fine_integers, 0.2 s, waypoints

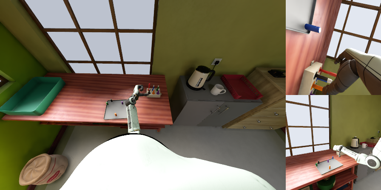R 703 -234 911, 20 -90 -39, 98 19 7, 62, tips 22 3 149, 19 116 150, 8 52 89, -13 48 80. Camera 102 -23 1650, 59 -19 -79, -30 -95 0
70332,-23386,91129,13558,15629,-8141,6161,2201,314,14948,1900,11560,15028,825,5210,8906,-1333,4846,7961

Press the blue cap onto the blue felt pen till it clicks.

70331,-23385,91130,13558,15629,-8141,8022,2001,-1086,14748,1946,12528,14796,826,5212,8918,-1332,4828,7936
